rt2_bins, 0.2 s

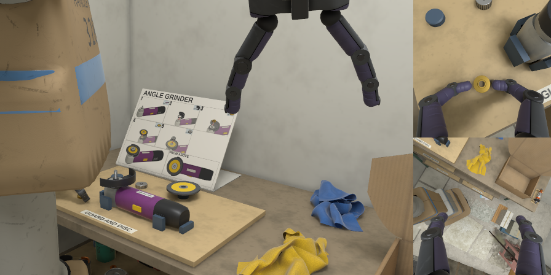R 306 -178 1235, 27 24 -93, 87 -48 13, 126, tips 0 -74 146, 0 74 147. L 123 636 799, 49 12 -87, 24 -97 0, 33, tips 0 25 130, 0 -26 130. Base. Camera 53 -583 1316, 33 91 -27, 94 -33 4

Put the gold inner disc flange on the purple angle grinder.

0 128 128 128 128 128 128 0 128 128 128 128 128 128 128 128 128 128 128 128 198 128 127 128 128 130 128 128 128 128
